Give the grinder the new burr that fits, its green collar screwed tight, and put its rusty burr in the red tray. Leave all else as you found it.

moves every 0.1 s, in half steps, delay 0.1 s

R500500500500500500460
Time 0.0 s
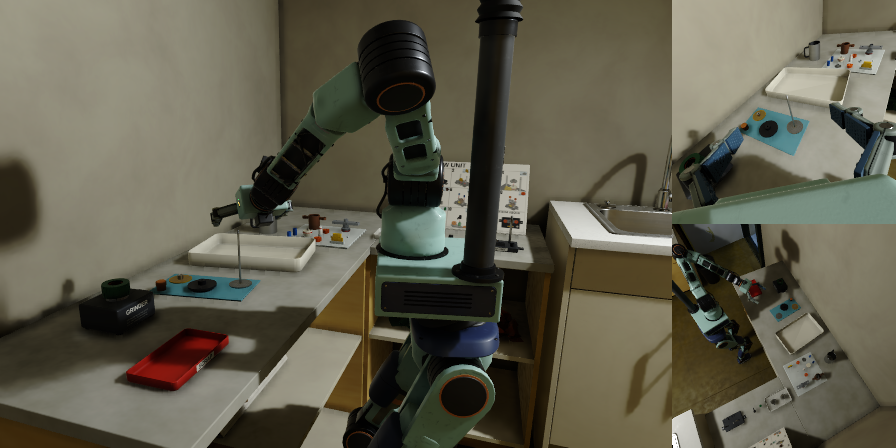C514 R447566524463545581591499542138e520488408

R496502499495504506460
R489504498486508517460
R479506494473518535460
R469510490458530554466
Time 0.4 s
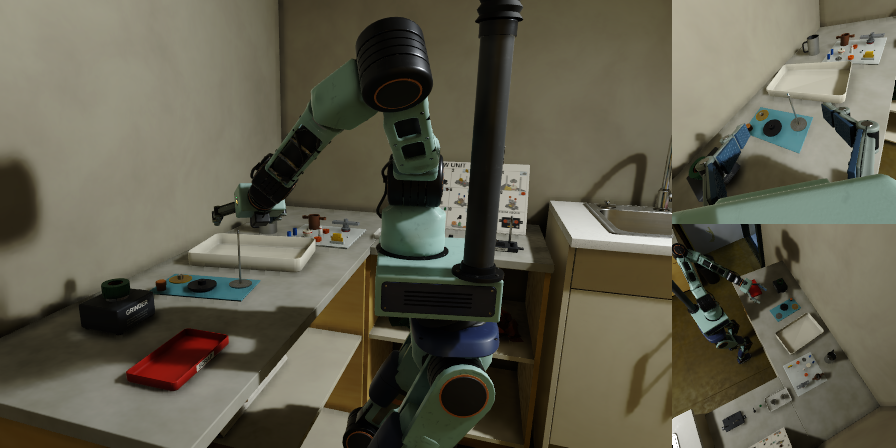C514 R445566523462548579592516535107e519486410

R459514489447540565500
R454516487444546568500
R456516486441550566500
R456514486440552564500
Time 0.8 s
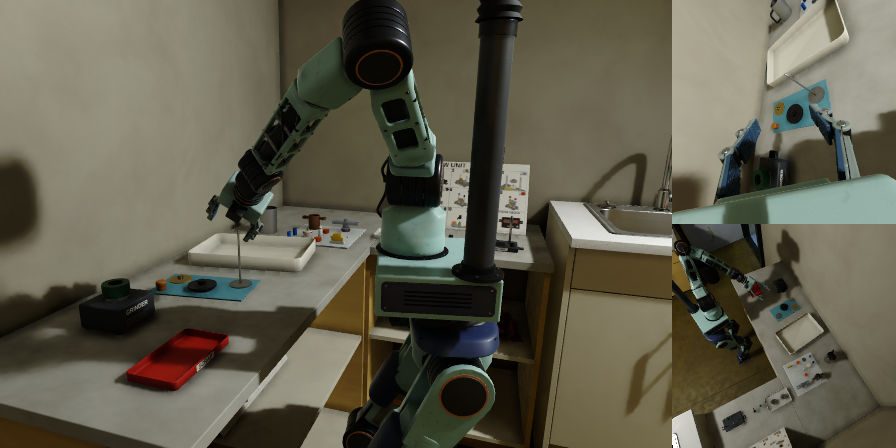C514 R436570520460559570575565488087e513477420

R454514487440556561500
R453514486441558557500
R454516485441562554500
R454514485439566550500
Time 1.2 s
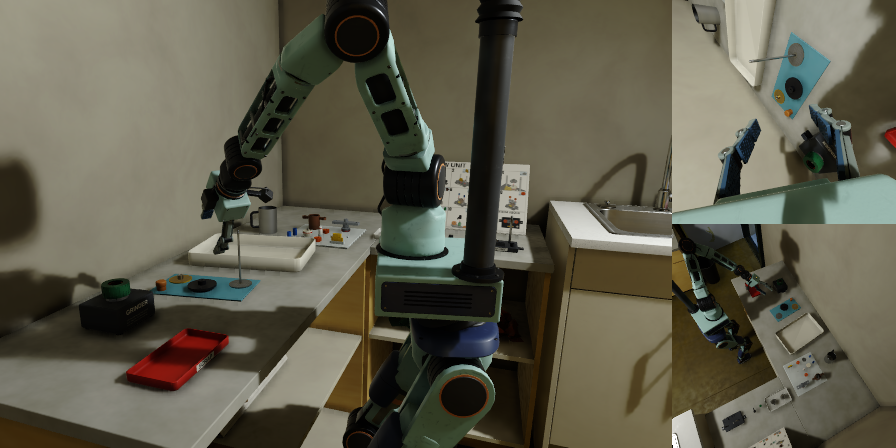C514 R426573518460571558524570432087e507468433

R453514486441568546500
R453514486441572546500
R454514485443574540500
R454514485443576537500
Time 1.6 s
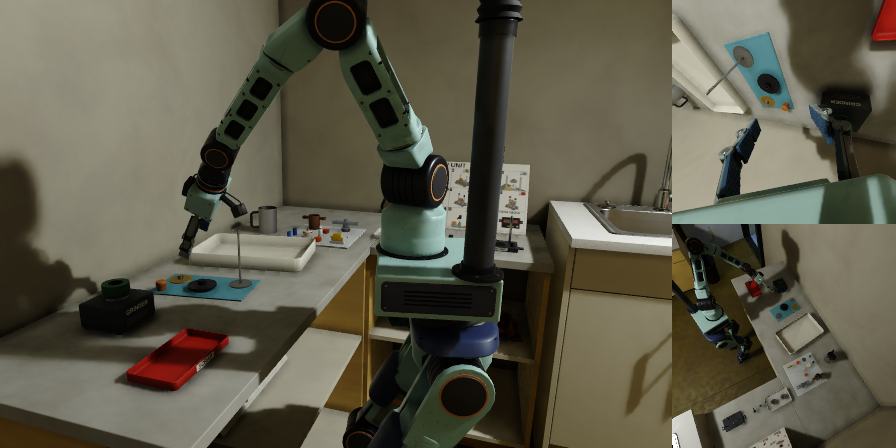C514 R415576515463581546462532413087e500465445

R453514486444578533500
R453514486446582529500
R453514486448584526500
R454514485450586521500
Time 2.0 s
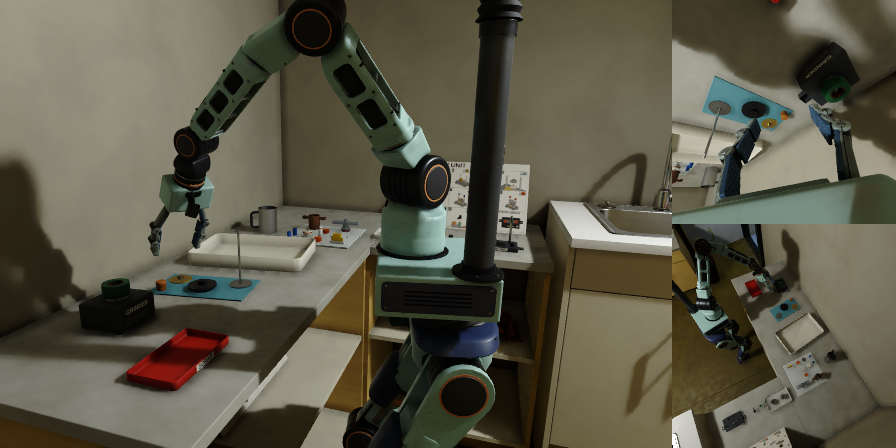C514 R405579512468589533414488450087e491468450

R454514485454588517500
R451514487455592516500
R453514486459592511500
R454514487461596507500
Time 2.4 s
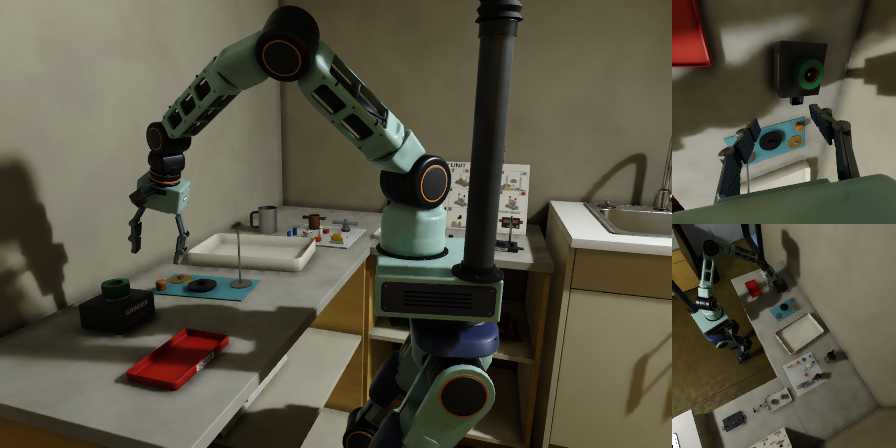C514 R395582509476595521406472521087e479479450

R451514487463596504500
R451514487468598502500
R453514489472600498500e445574520
R453514486474600495500
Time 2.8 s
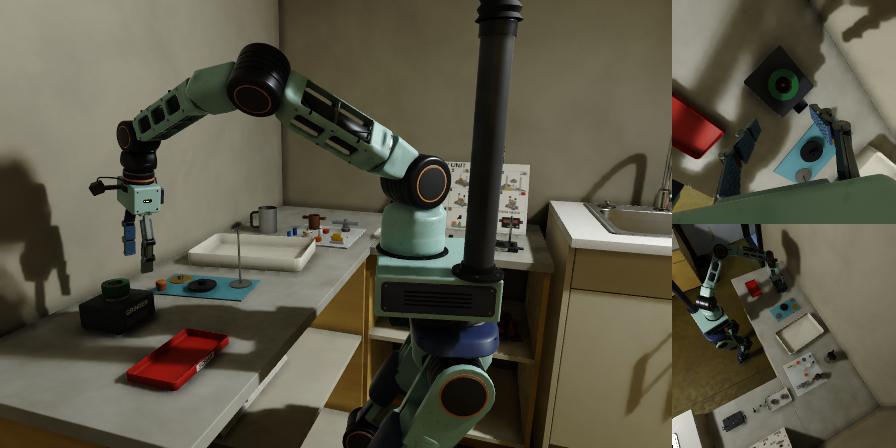C514 R385585506487599510447485584087e466494454

R453514486480598492500
R456512489484594491500
R464510491488576492500
R476506494491552495500
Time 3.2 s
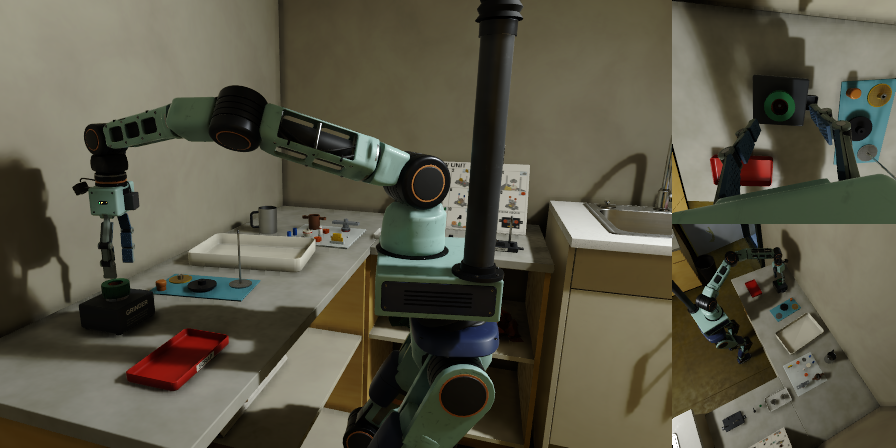C514 R376588503499600502510498599087e457509465

R486502495494530497500
R493502499497512500500
hold
R499498499500502500500
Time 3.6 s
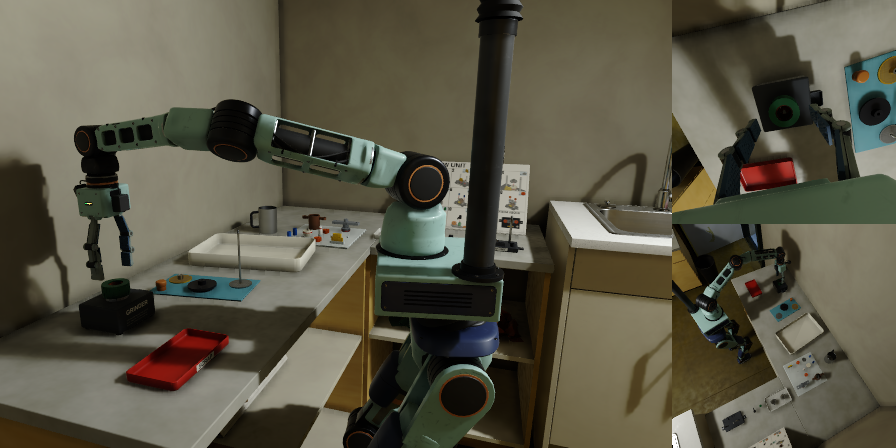C514 R374588503500600500524500597087e455512469

R499498499
hold
hold
R500502500500498500488
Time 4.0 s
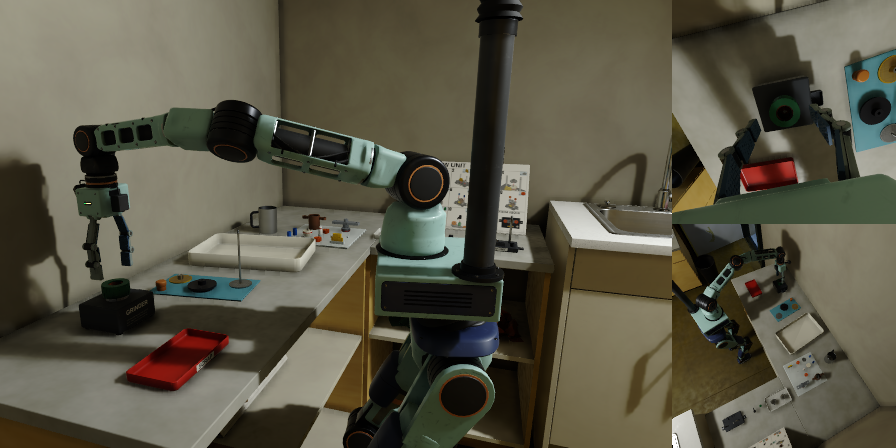C514 R374588503500600500525500597087e455512470

R500512500
R503526500
R503542500
R501548499
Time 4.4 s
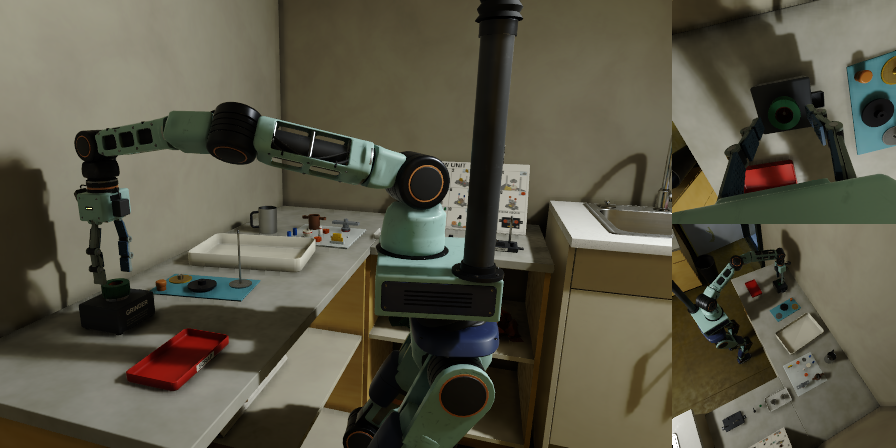C514 R374593503500600500524500597075e455514469

R501542499
R500526500500500503468
R500512500
R500504500500500500500
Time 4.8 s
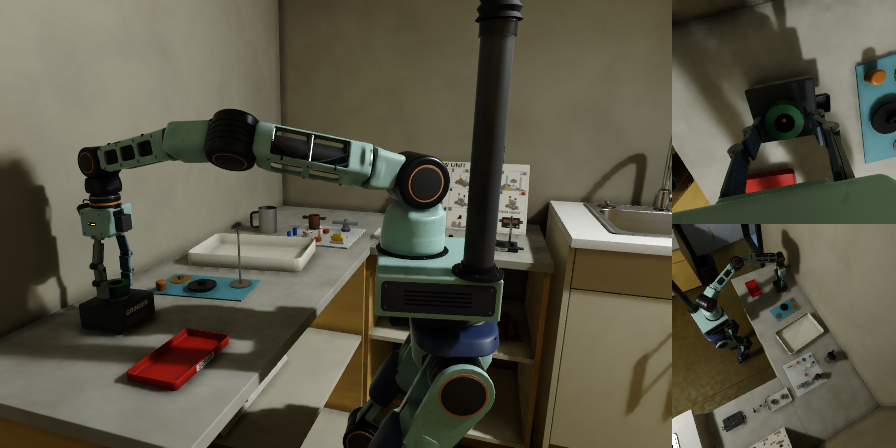C514 R374600503499600500524500597058e454516468

hold
R500502500500498500500
R500504500500482500500e501506496
R501506499500460500500
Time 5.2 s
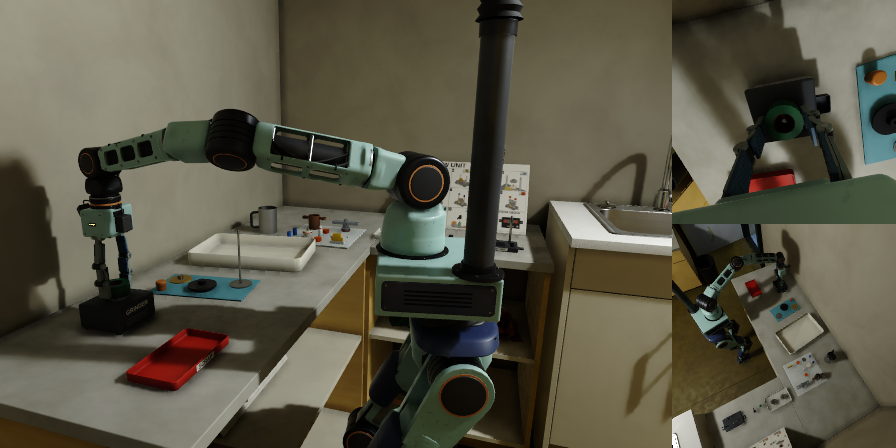C514 R374600503500600500519500598057e454516468

R501506499500428500500
R501506499500402500500
R500504500500388500500
R500502500500382500500e500494506
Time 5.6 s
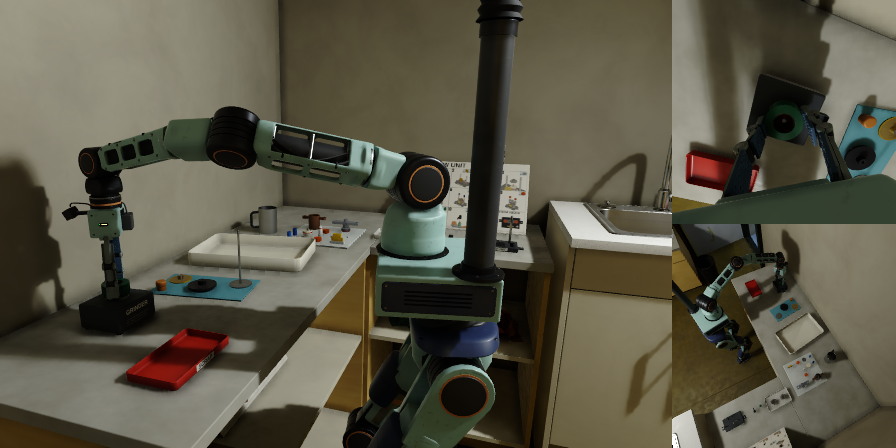C514 R374600503499600500454500589057e455514469

R500500500500382500500
R501500499500382500500
R501500499500380500500
R501500499499380499500
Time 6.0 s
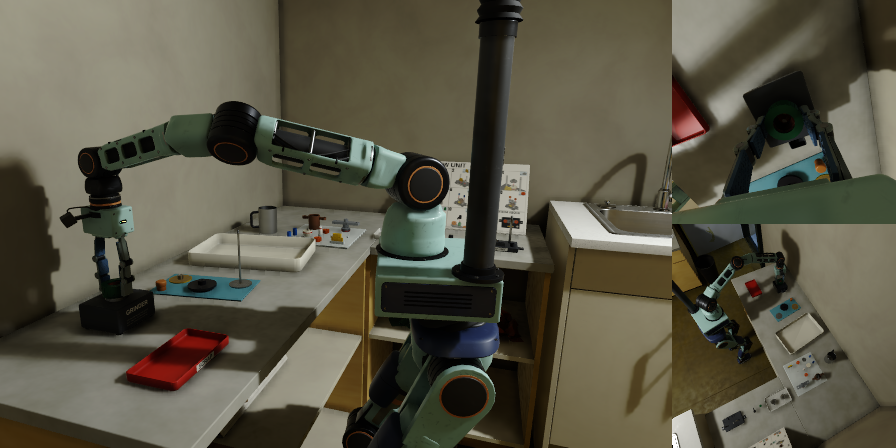C514 R374599503500600501402499521057e455512471

R500502500499382499500e500494511
R500502500499380499500
R501502499499380499500
R501502499499380499500
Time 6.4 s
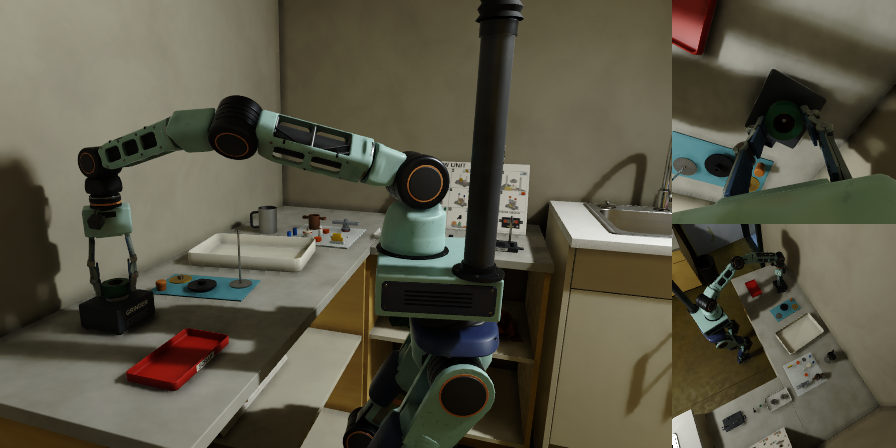C514 R375599503499600501422500438057e455509473

R501502499499382499500e500496511
R501502499499380499500
R500502497499380499500
R500502497499382499500
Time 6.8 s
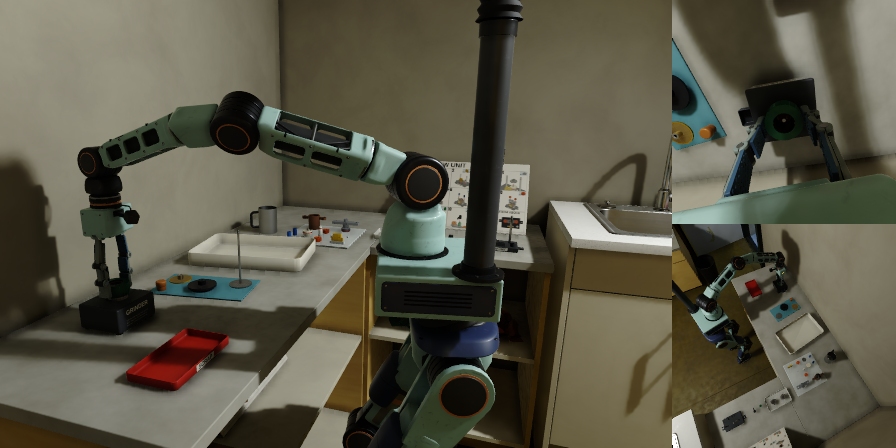C514 R375599503500600501499501400057e456508476

R500502497497382500500
R500502497497380500500
R500502497497382500500e502494513
R500502497499384499500
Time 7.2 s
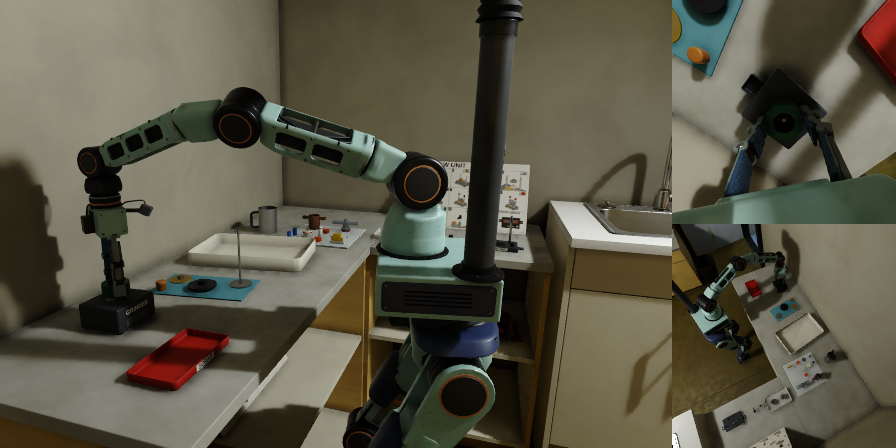C514 R374599503499600501577501436057e456505479

R500502497499382499500
R500502497499380499500
R500502497496380499500
R501502496497380497500
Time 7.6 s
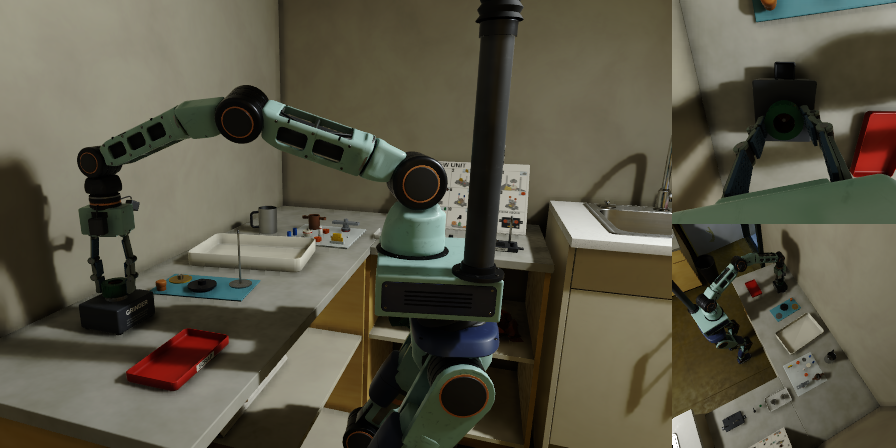C514 R374599503499600501600501507057e457504482

R501502496499382499500e500498514
R501502496499388499500
R501502496499414499500
R501502496499444499500
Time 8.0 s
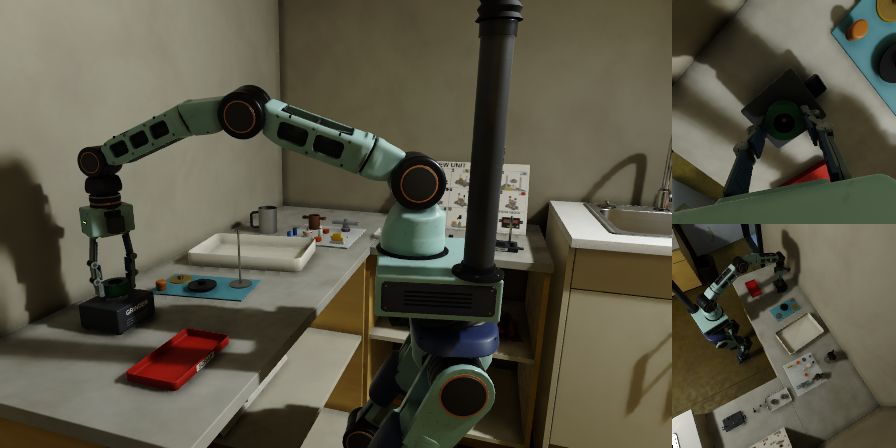C514 R374599503499600501557500582057e457503487

R501502496499458499500
R501502496499462499500
R503504497499462499500e501502528
R503504494499462499500e505502559
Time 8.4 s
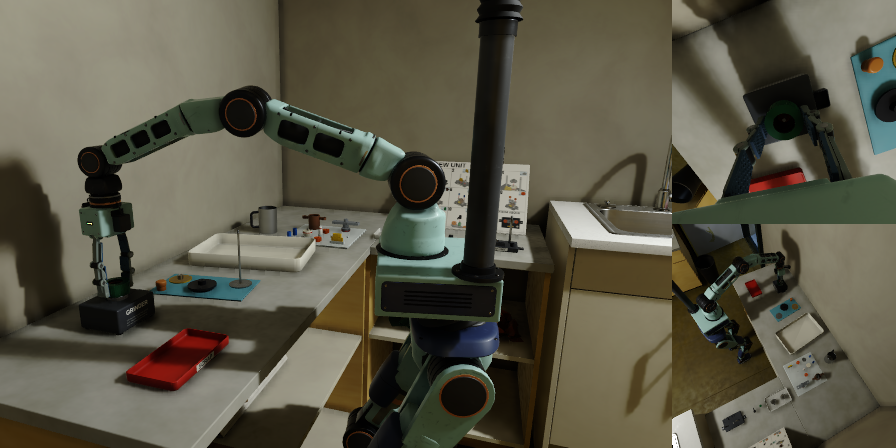C514 R374599503499600501530500596057e458502490

R503504494499462499500e507510578
R503502494499464499500e506522585
R500500494499476499500
Re502514527
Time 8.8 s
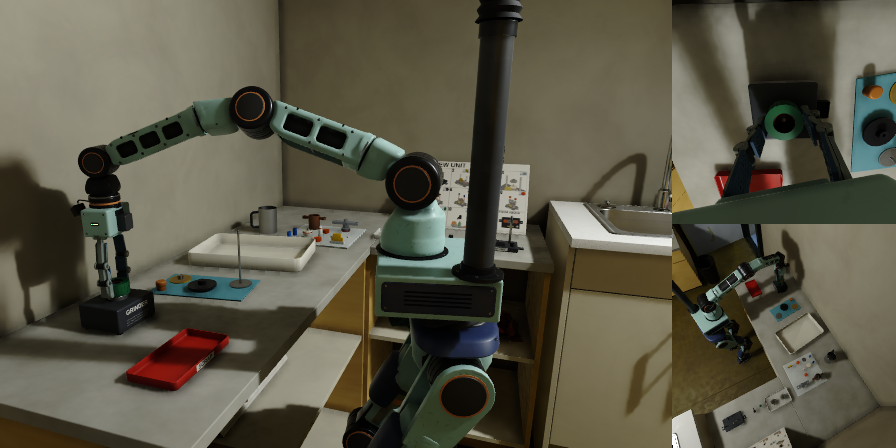C514 R375599503500600501506499600057e459505504

hold
R500500494497500500500
hold
hold
R500500494497502500511
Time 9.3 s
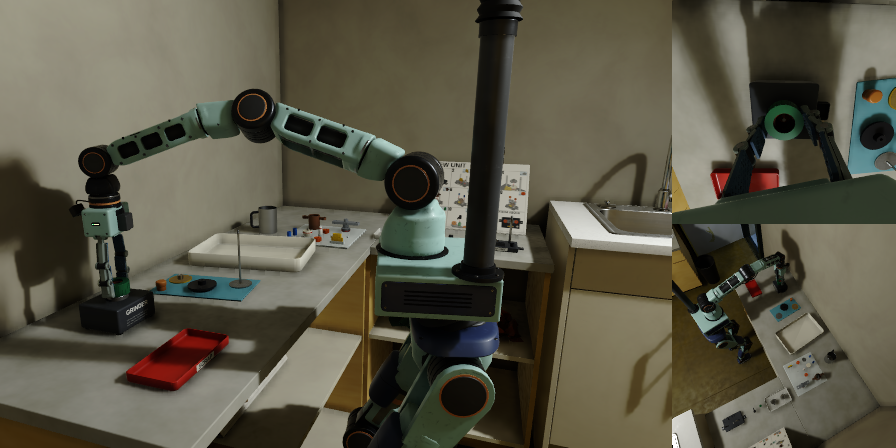C514 R375599503500600501504499600057e459506506

hold
hold
hold
hold
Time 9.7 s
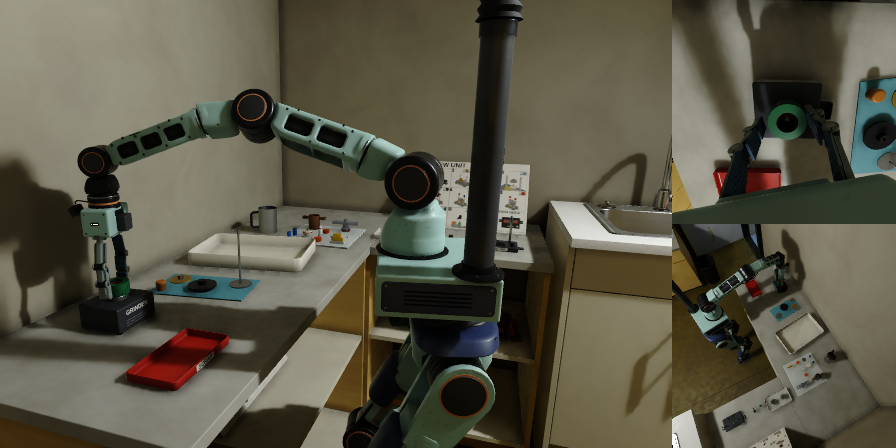C514 R374599502500600500505500600068e459506506

R500500503500516500500
R502500504500536500500
R500500503500564500500
R501500501500594500500
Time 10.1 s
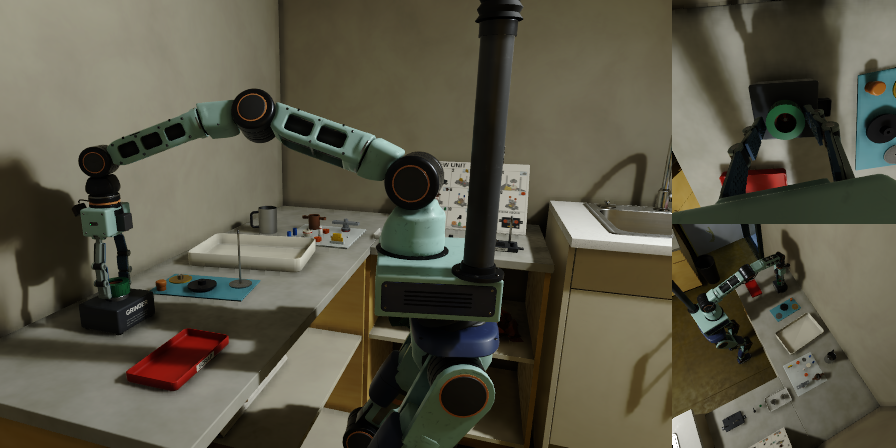C514 R375599503500600500523500597068e459505505

R500500500501610499500
R500500500501616499500
R500500500500616500500
R500500500501618501500
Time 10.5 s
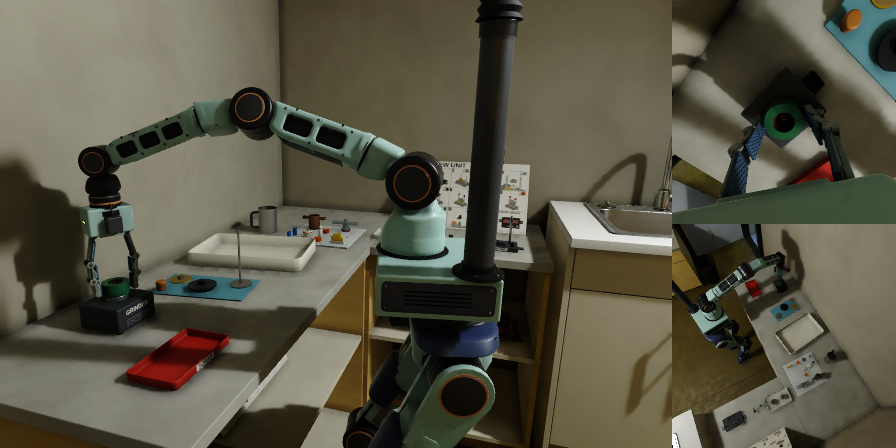C514 R375599503500600500587500550068e459504501

R500500500501620499500
R499502499501616499500
R500500500500618500500
R500498500500618500500
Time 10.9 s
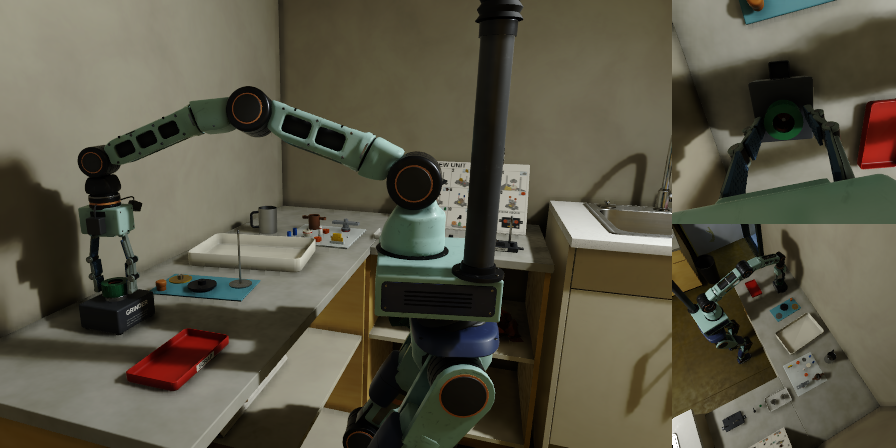C514 R374599503500600500594500465068e459503497

R501500501500620500500
R500502500501618499500
R500500500501618499500
R500500497501618499500
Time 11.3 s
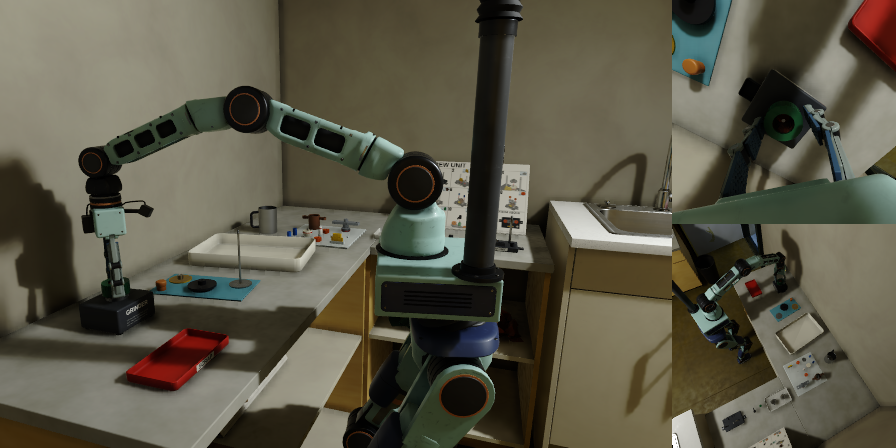C514 R375599503500600500531500405068e458503493

R500500500503618500500
R500500500501616501500
R500500500500618500500
R500500500500620500500
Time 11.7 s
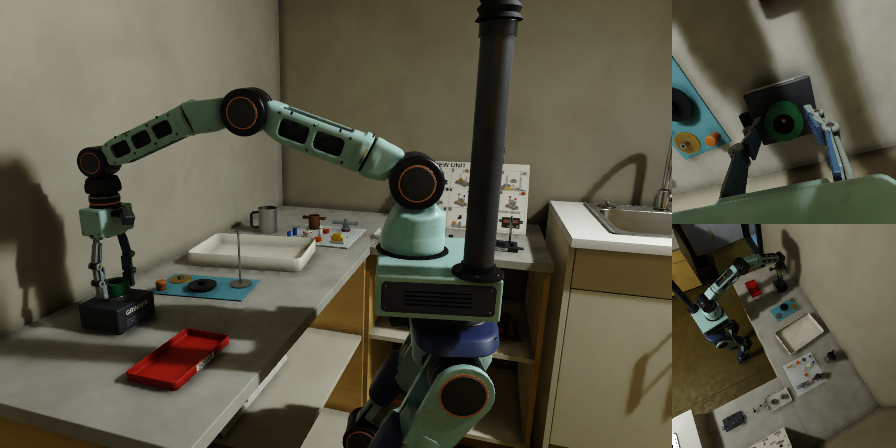C514 R375599503500600500447500415068e458503489

R500500500501618499500
R500500500501616499500
R500500500500616500500
R500500500501618501500
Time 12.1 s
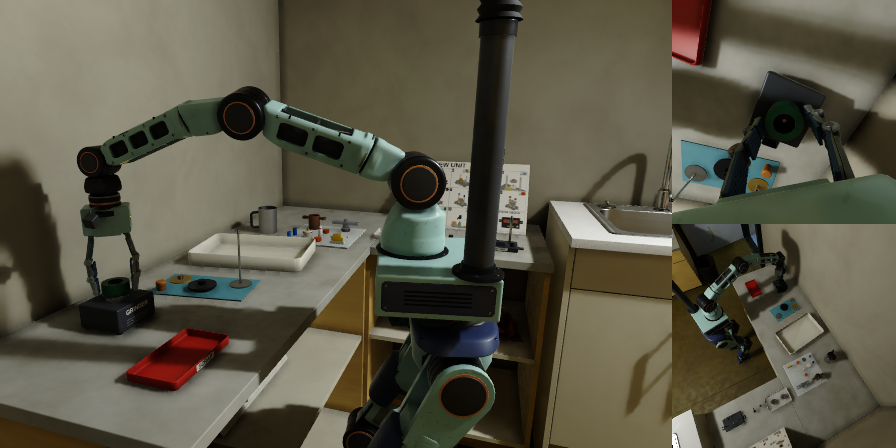C514 R375599503500600500401500488068e457504485

R500500500503618500500
R500502500501620499500
R500502500500620500500
R500498500500618500500
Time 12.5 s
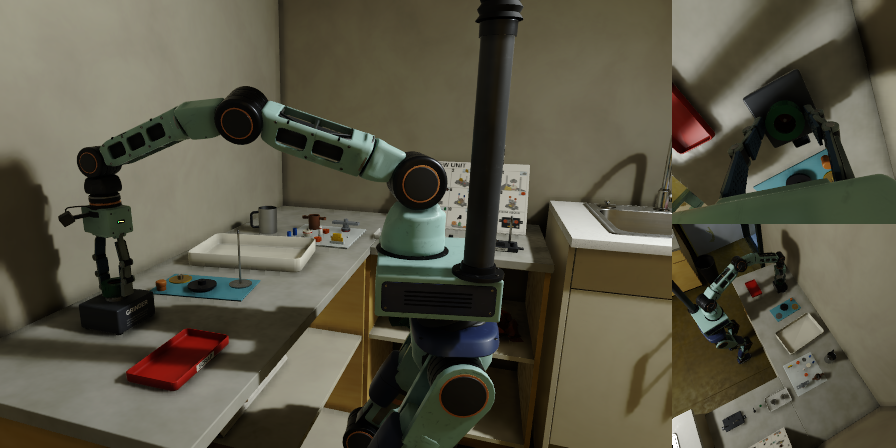C514 R375599503500600500428500569068e456505481

R500498500500616500500
R500502500501612499500
R500502500501590499500
R499500499501562501500e498508479
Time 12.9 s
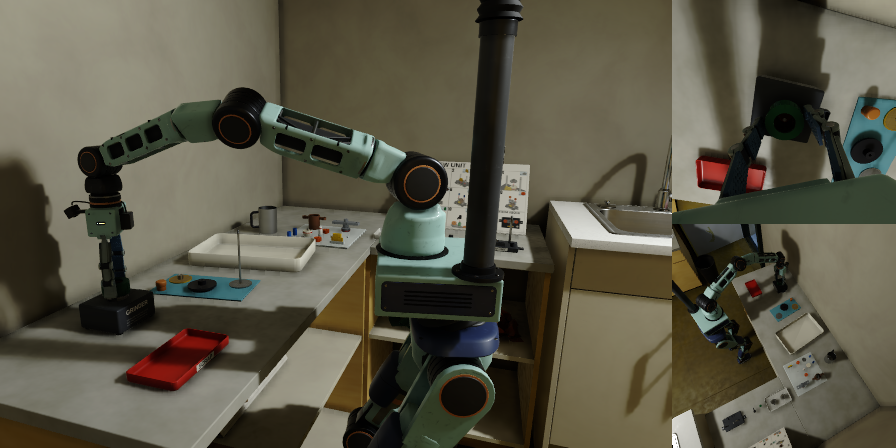C514 R375599503500600500503500600068e456507478

R500498500501532501500
R500500500500512500500
hold
hold
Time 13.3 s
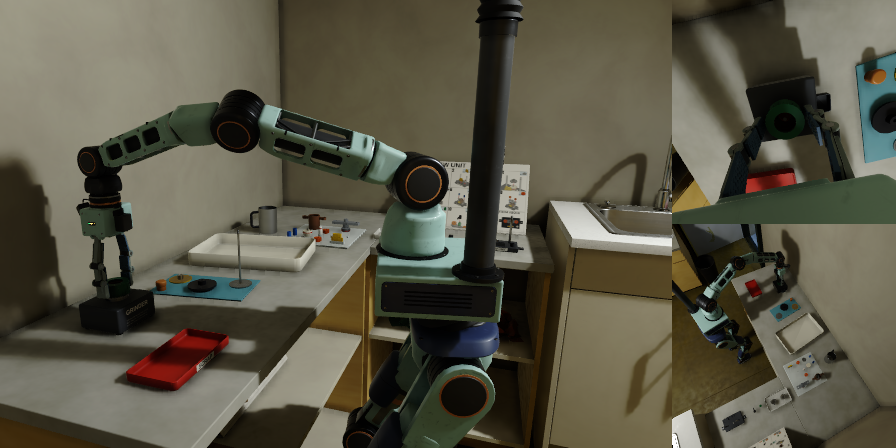C514 R374599503500600500524500597068e456508476

R501500499500498500474
hold
hold
hold
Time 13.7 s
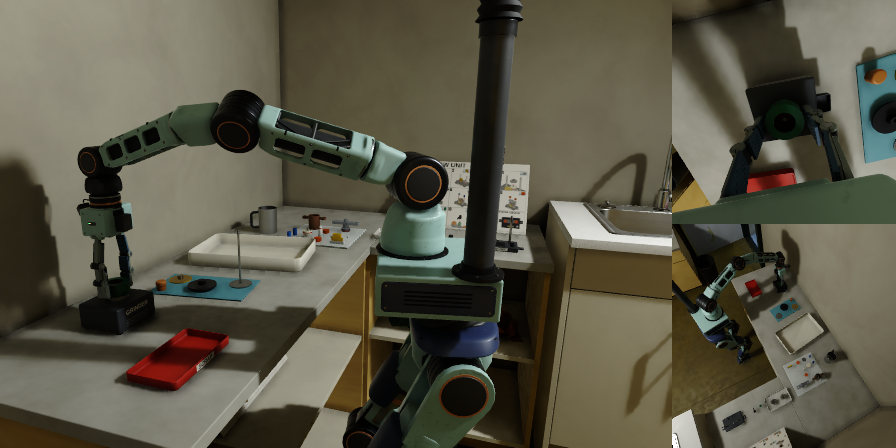C514 R375599503500600500524500597057e456507476

R499500499
R499500499500486500500
R500500500500466500500
R500500500500434500500
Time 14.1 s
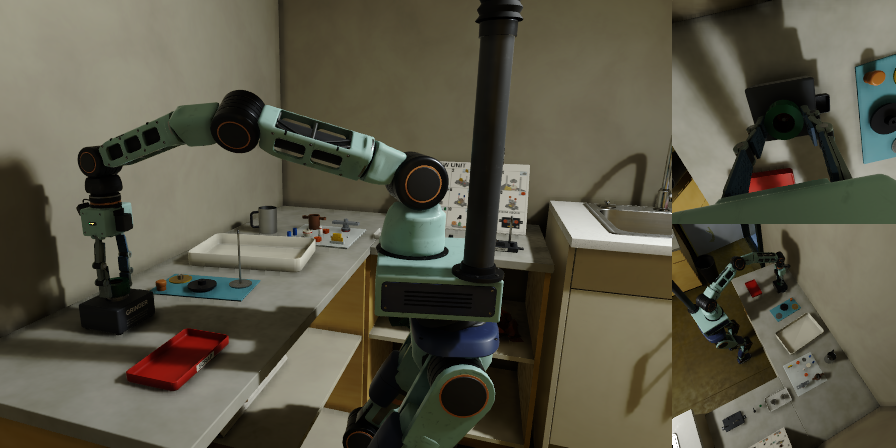C514 R375599503500600500517500599057e456507477

R500500500500404500500
R500500500499390499500
R500500500497384500500
R500500500497382500500
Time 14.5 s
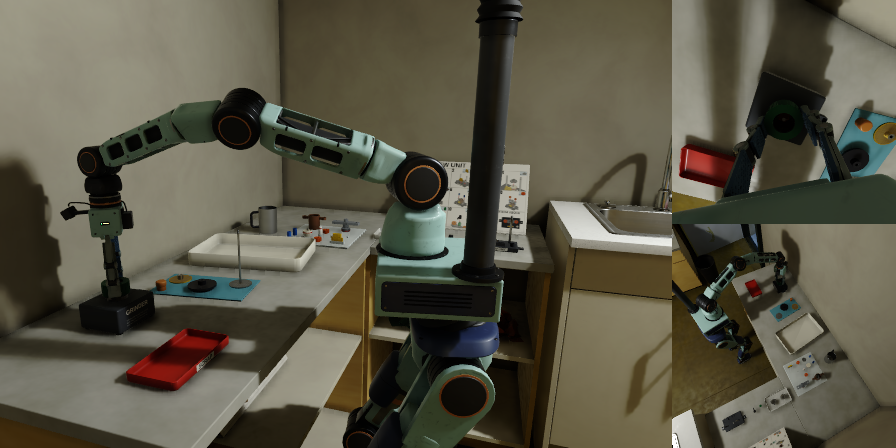C514 R375599503500600501449499586057e456505480

R500500500497380500500
R501500499499380499500
R501500499499382499500
R501500499499382499500
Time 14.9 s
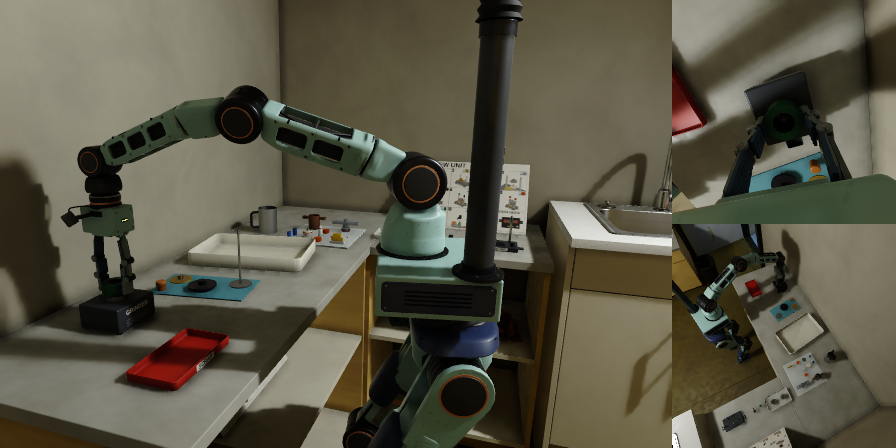C514 R374599503499600501401499514057e457504484

R501500499499382499500
R501500499499382499500
R501500499499380499500
R501500499499382499500
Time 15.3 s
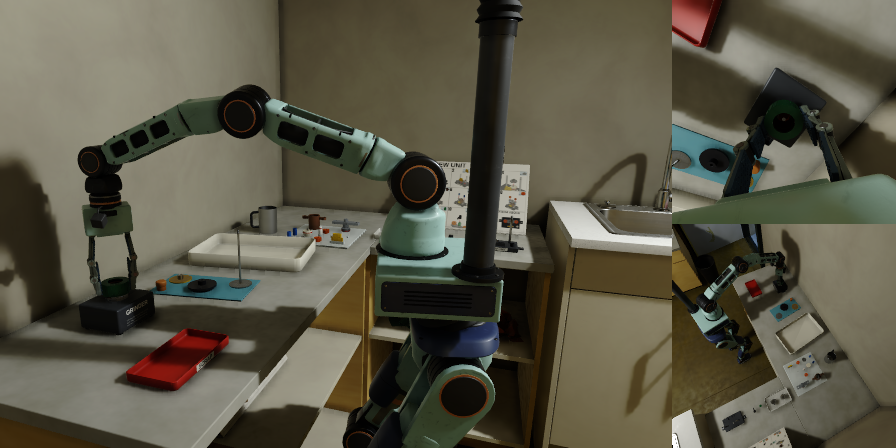C514 R374599503499600501426500433057e458502488

R501500499499382499500
R503500500499380499500
R503500500499380499500
R503500500499380499500
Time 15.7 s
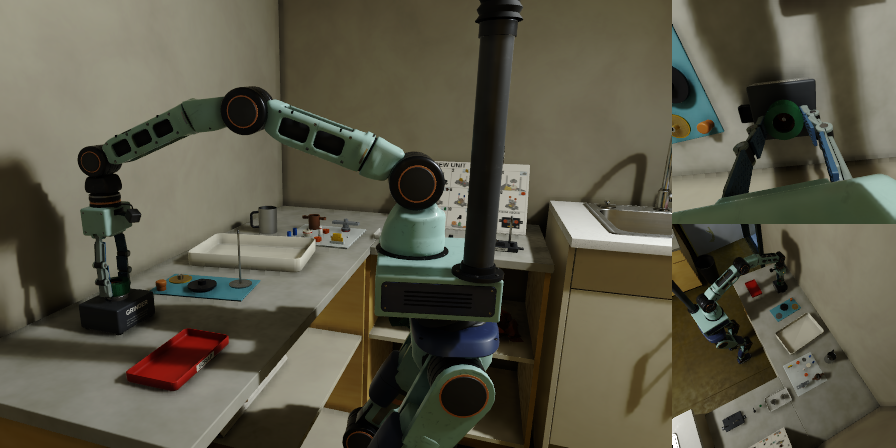C514 R374599503499600500505500400057e458502492

R503500500499382499500
R503500500499384499500
R503500500499382499500
R503500500499380499500
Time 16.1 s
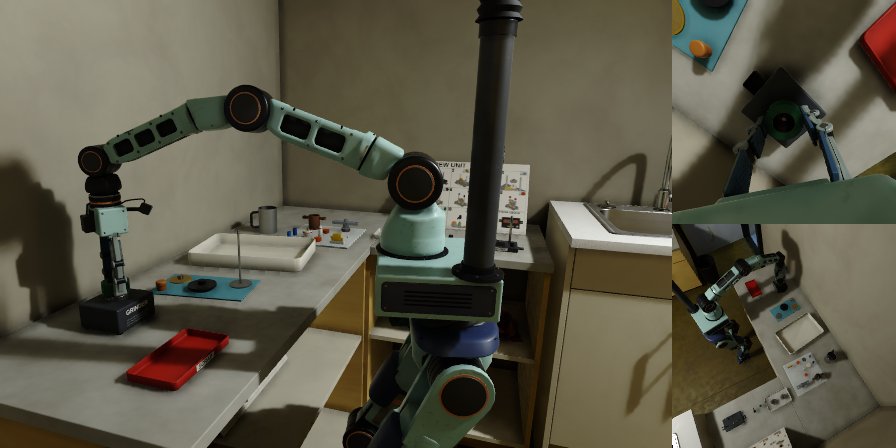C514 R374598503499600500581501441057e459502497

R501500501499382499500
R501500501499382499500
R501500501499382499500
R500500500499382499500
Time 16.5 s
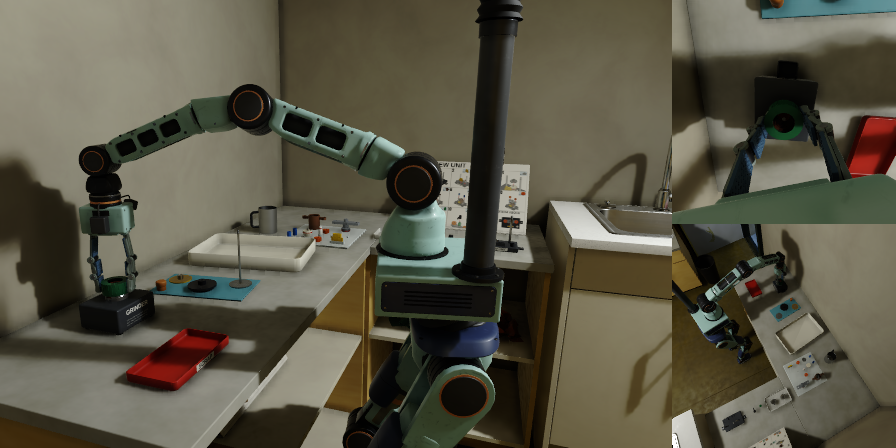C514 R375598503499600500597501525057e459503501

R500500500500380500500
R500500500500382500500
R500500500500388500500
R500500500500412500500
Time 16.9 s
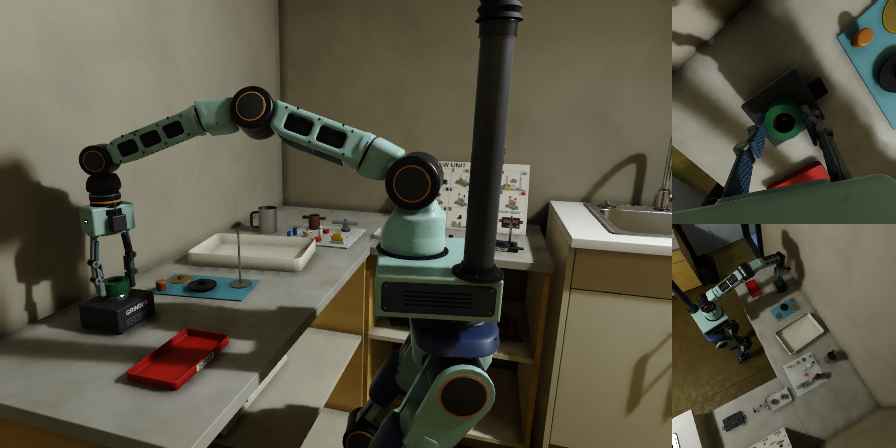C514 R375598503500600500544500590057e460505505

R500498500500436500500
R499498499500466500500
hold
hold
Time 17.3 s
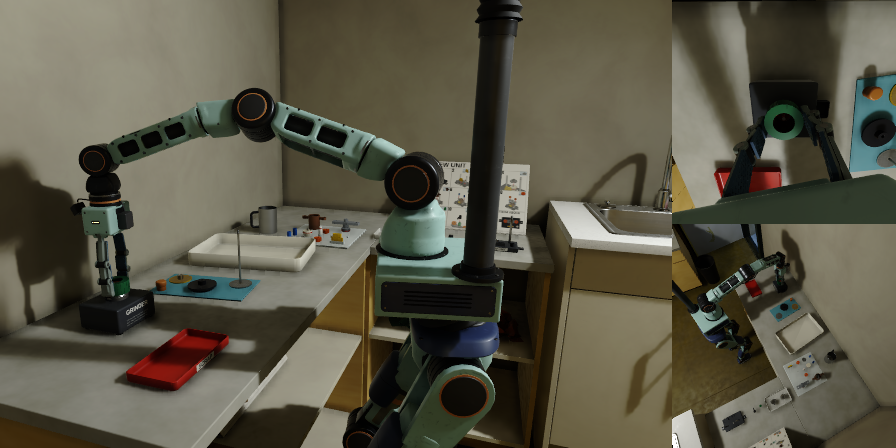C514 R375598503500600500505500600057e460505506

R499498499500500500511
hold
hold
hold
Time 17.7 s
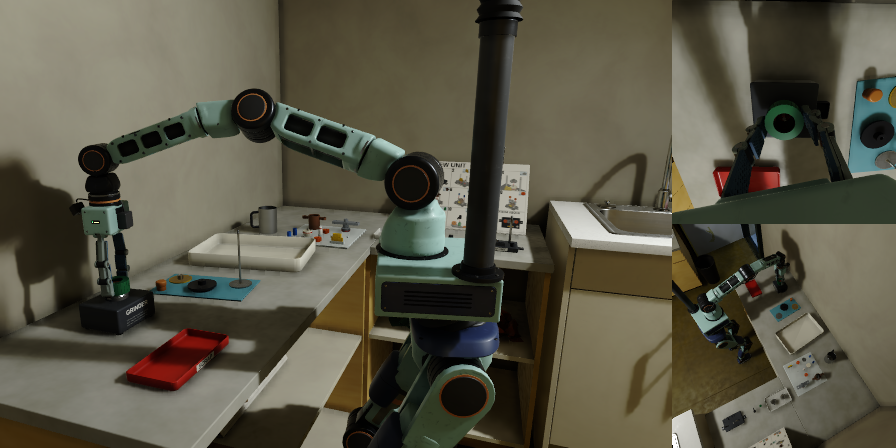C514 R374598503500600500505500600068e459506505

R501502501500502500500
R501502501500514500500
R501500501500534500500
R500500500500566500500
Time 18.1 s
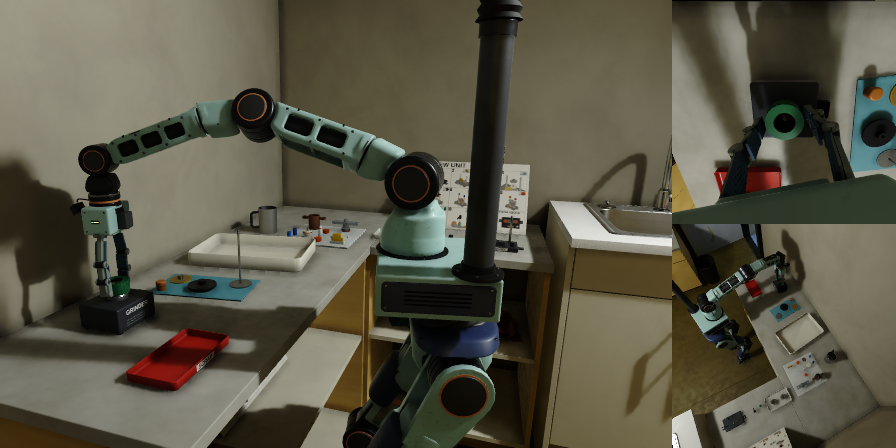C514 R375598503500600500512500599068e460505505

R500500500500594500500
R500500500500610500500
R500500500501618499500
R500500500501618499500
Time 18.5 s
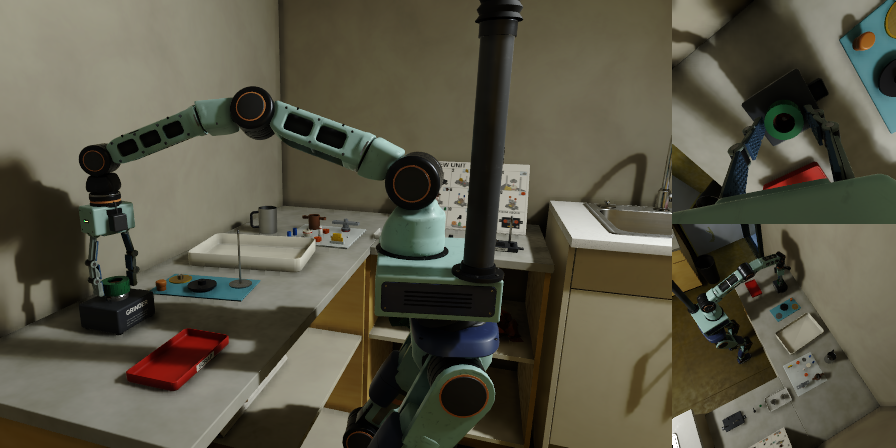C514 R375598503500600499574501567068e459504502

R500500500503618500500
R500500500503618500500
R500500500500618500500
R500500500500618500500
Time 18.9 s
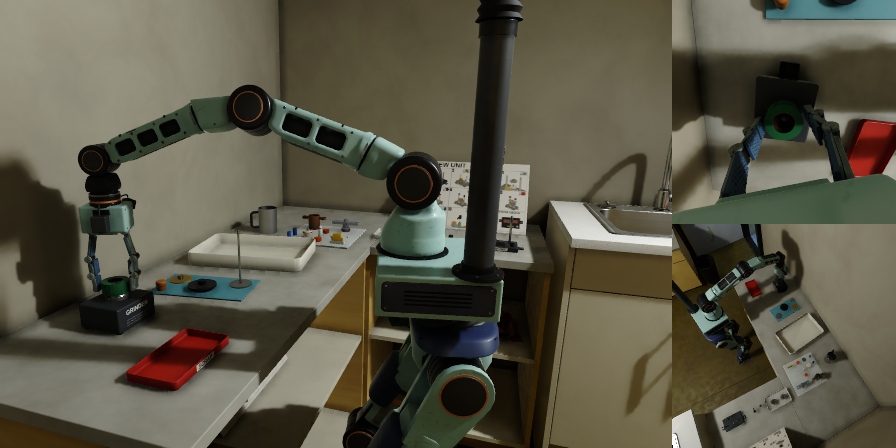C514 R375598503500600500599500486068e459503498

R501500501500618500500
R500500500501620499500
R500500500501618499500
R500500500500616500500
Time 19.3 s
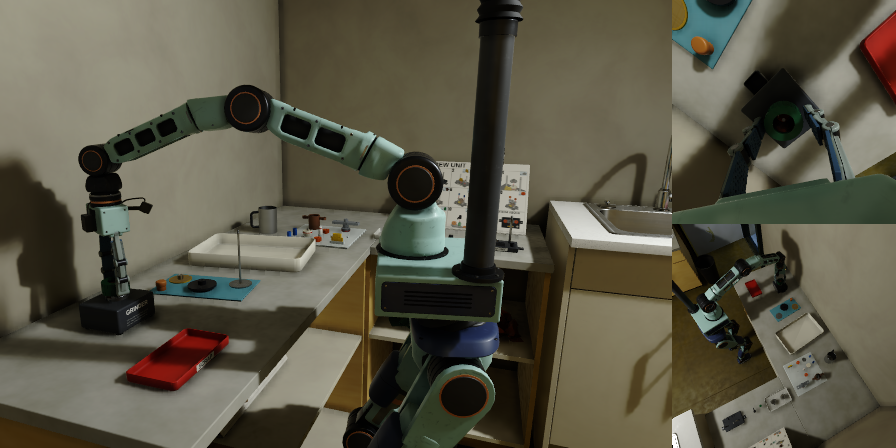C514 R375598503500600500551500414068e458503494

R500500500501618501500
R500500500501618499500
R499500499501620499500
R500500500500618500500
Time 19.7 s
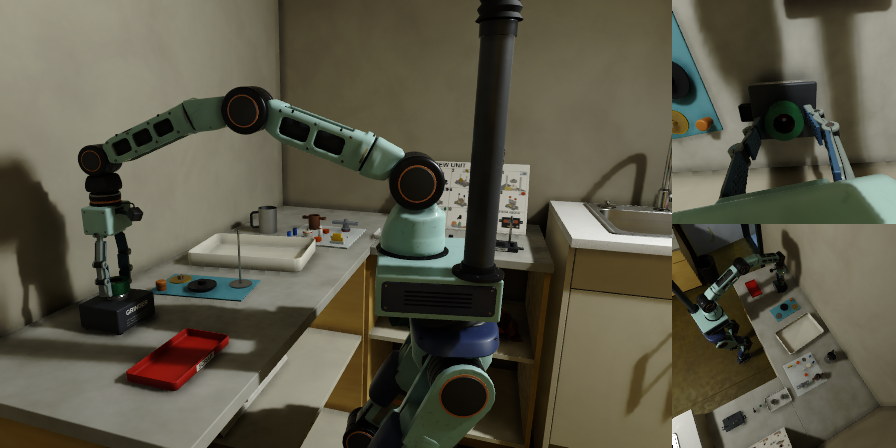C514 R375598503500600500467500406068e458503490

R500500500501620501500
R500500500500618500500
R500500500501618499500
R500500500501616499500
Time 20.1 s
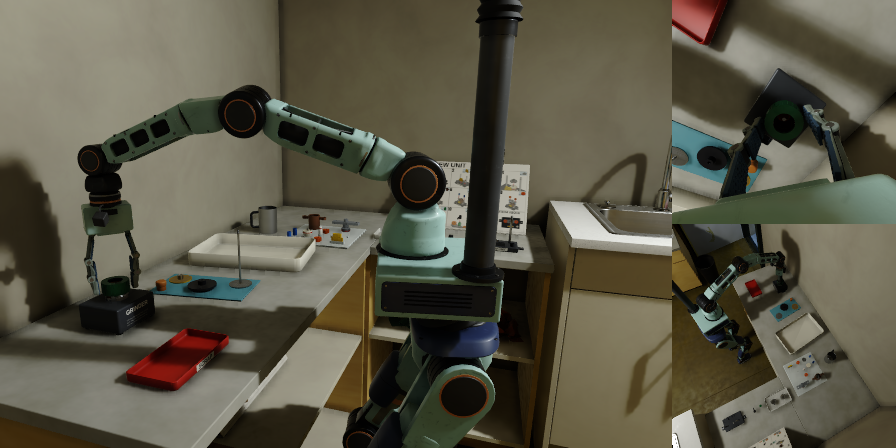C514 R375598503500600500406500467068e457503486

R500502500500618500500
R500502500500618500500
R500500500501616499500
R500500500503618500500
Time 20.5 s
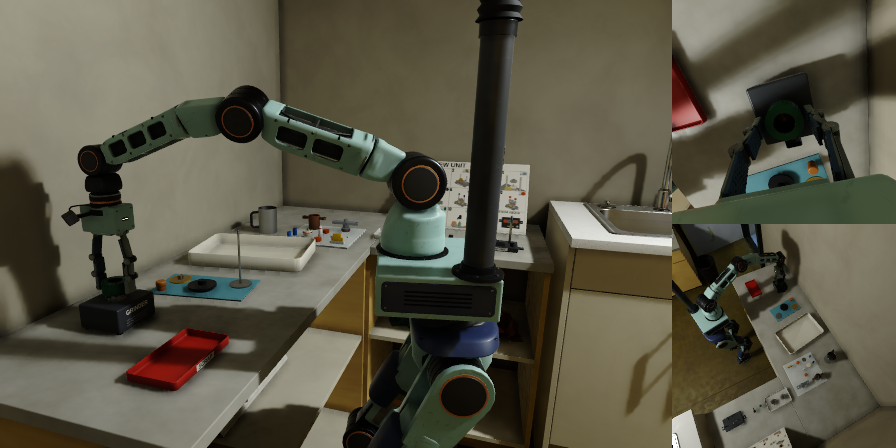C514 R375598503500600499414500552068e457505482

R500500500503618500500
R500500500500618500500
R500500500500614500500
R500500500500590500500
